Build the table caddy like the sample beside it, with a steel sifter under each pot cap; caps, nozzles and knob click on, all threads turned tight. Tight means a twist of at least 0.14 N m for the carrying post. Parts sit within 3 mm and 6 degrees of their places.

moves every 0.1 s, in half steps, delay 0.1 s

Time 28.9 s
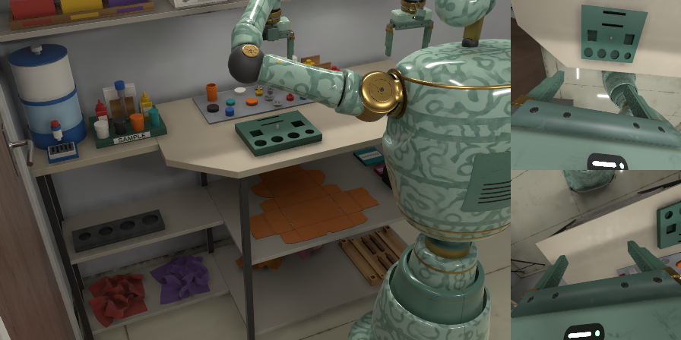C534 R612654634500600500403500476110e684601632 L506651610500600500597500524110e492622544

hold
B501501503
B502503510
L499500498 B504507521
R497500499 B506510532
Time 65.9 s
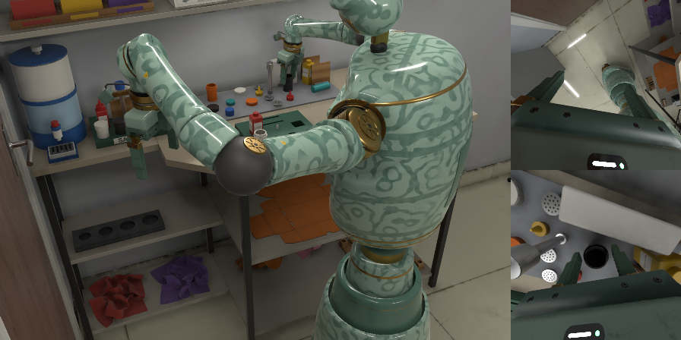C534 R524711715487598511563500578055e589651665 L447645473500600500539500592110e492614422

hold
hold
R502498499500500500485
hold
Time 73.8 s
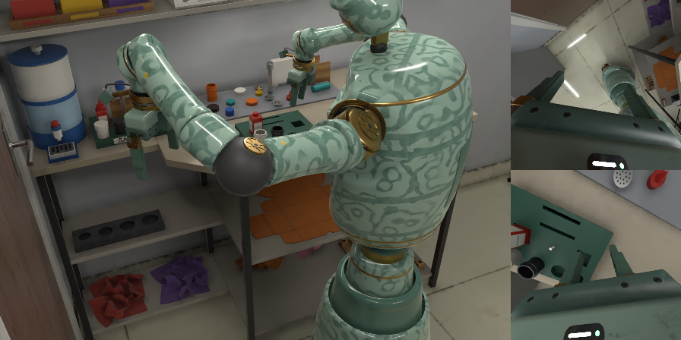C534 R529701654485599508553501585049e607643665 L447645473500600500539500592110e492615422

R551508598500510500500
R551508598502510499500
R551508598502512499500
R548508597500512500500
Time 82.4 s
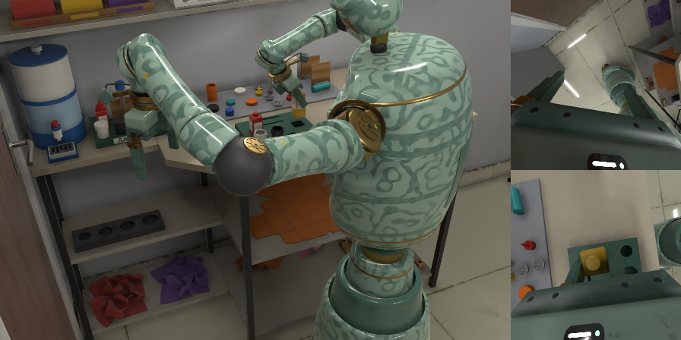C534 R532698639546586520540500408035e568633663 L447645473500600500539500592110e492615422

hold
hold
hold
hold
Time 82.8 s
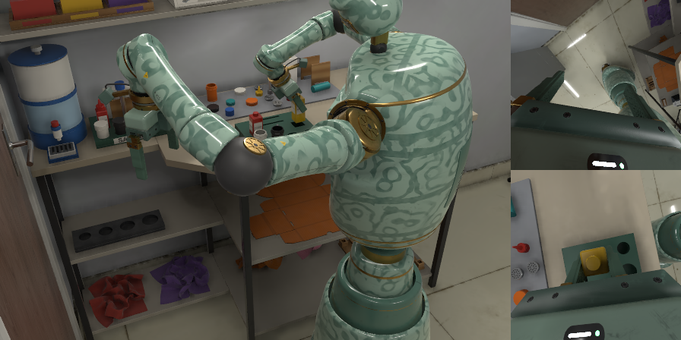C534 R531700637547586519537500407035e567635663 L447645473500600500539500592110e492615422

hold
R503500501
hold
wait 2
R500502504496500505500
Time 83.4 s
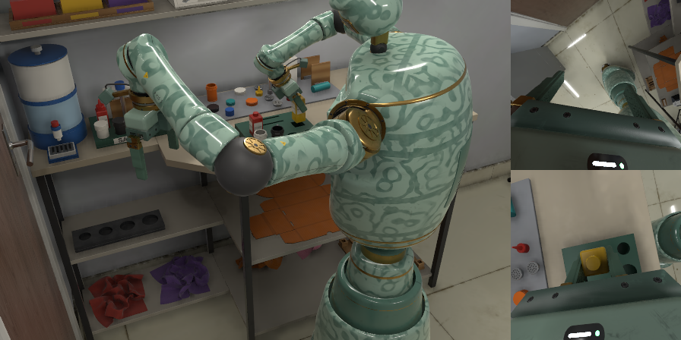C534 R532700638547586519537500407035e567635663 L447645473500600500539500592110e492615422

R502506508496500509500
R504506507498500513500
R504506502504498514500
R503504498507500515500
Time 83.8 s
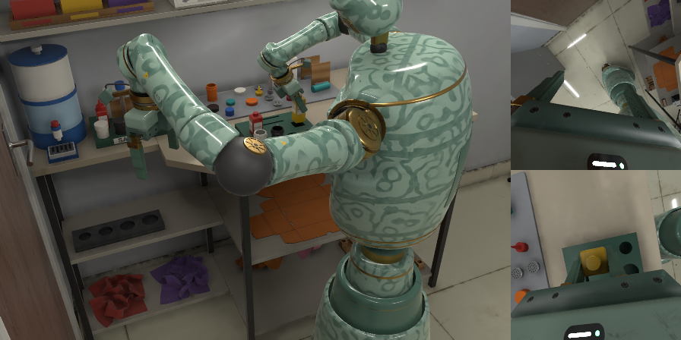C534 R532702639541590517537501407035e571636664 L447645473500600500539500592110e492615422

R502506496506500513500
R502508499502500508500
R503510501
R504506500
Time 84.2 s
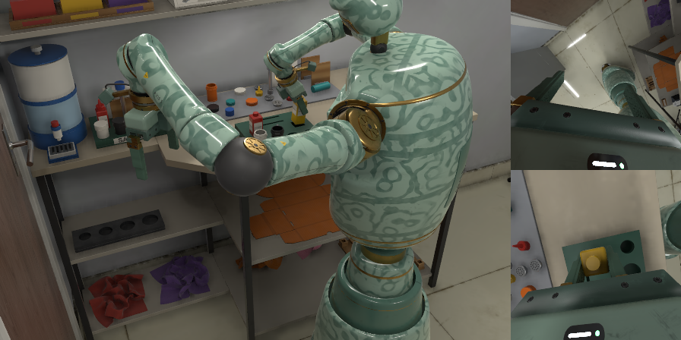C534 R532703639534592520537507407035e574638665 L447645473500600500539500592110e492615422

R505504497
R505502497499500498500
R505504497499500494500
R500506500495500489500
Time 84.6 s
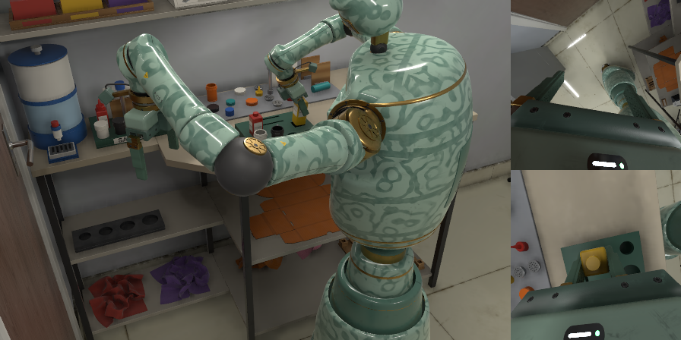C534 R533704638534592520537507407035e575638665 L447645473500600500539500592110e492615422

R497508502494500487500
R495508503495500489500
R498508504496500490500
hold
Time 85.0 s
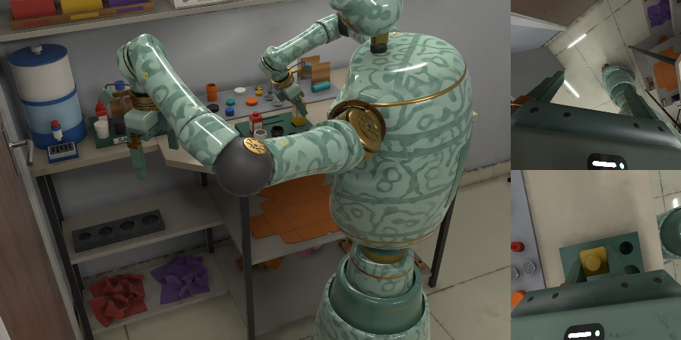C534 R532704638542589517537500407035e571638664 L447645473500600500539500592110e492615422

hold
R501506502
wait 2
R501498502
R501490502
R501484502
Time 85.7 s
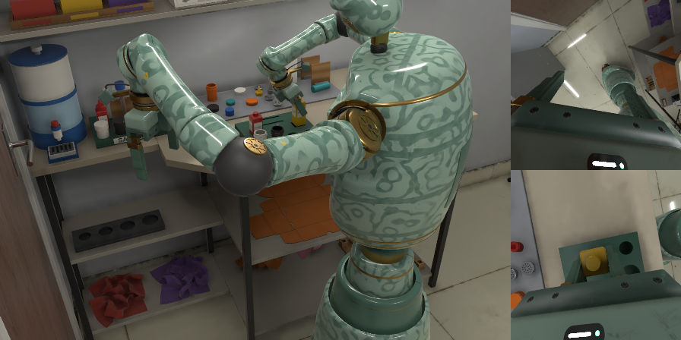C534 R532704639543589516537499407035e570638664 L447645473500600500539500592110e492615422

R500482500
R500488500
R500492500
hold
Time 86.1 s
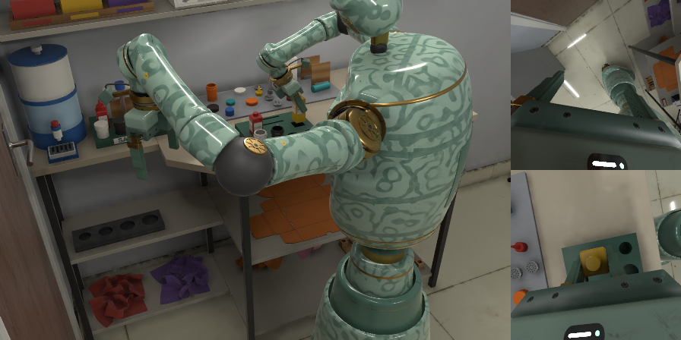C534 R532701639543589517537499407035e570636664 L447645473500600500539500592110e492615422

hold
hold
R499502498506500501500
R498504497510500501500
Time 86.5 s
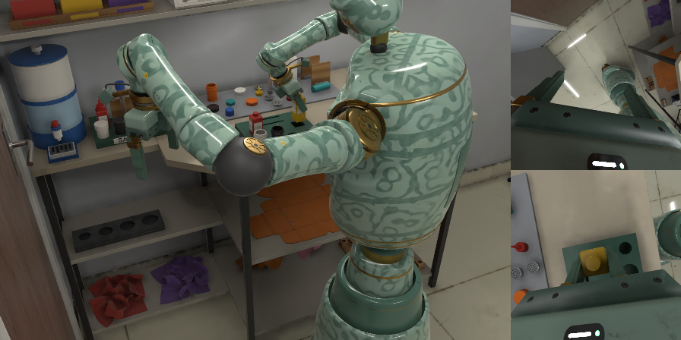C534 R532701639543589517537500407035e570636664 L447645473500600500539500592110e492615422

R497504495512500500500
R496504498512500500500
R499506498
R499508498503500501500
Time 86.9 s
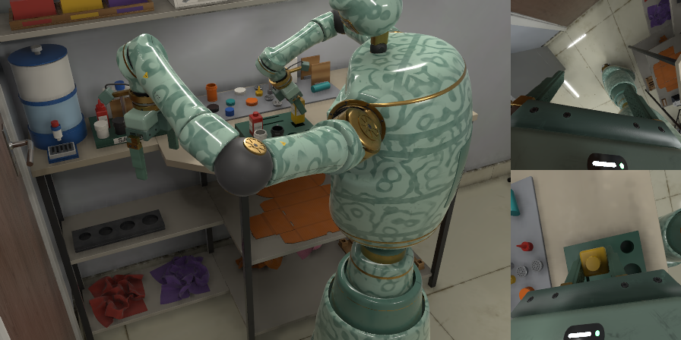C534 R531702638543587524537507407035e567635663 L447645473500600500539500592110e492615422

R501506497
R500504496
R499502494497500502500
R498504497495500503500
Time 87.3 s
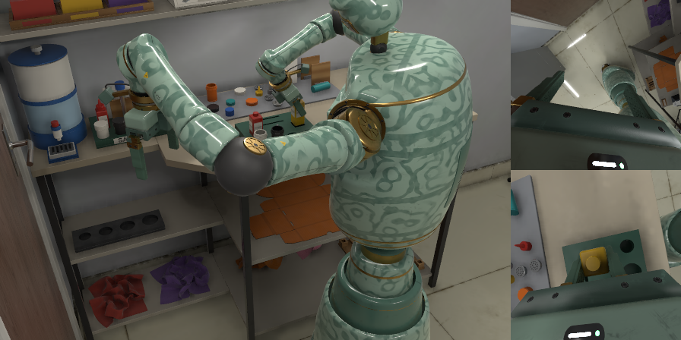C534 R531704637543587524537508407035e566636662 L447645473500600500539500592110e492615422

R501504502490500504500
R505506504487500506500
R506506506487502506500
R504506507490502504500
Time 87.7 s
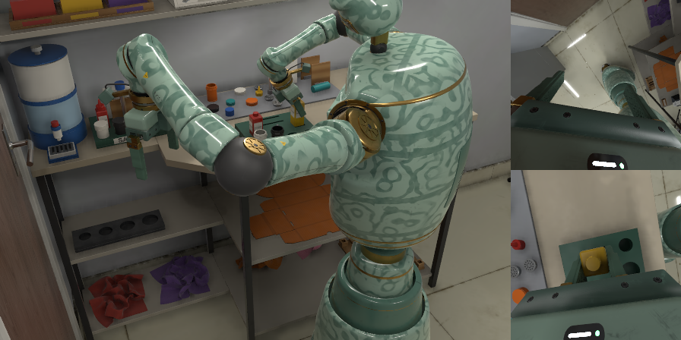C534 R531705638540590518537502407035e569638663 L447645473500600500539500592110e492615422

R503504505
hold
hold
R501494502
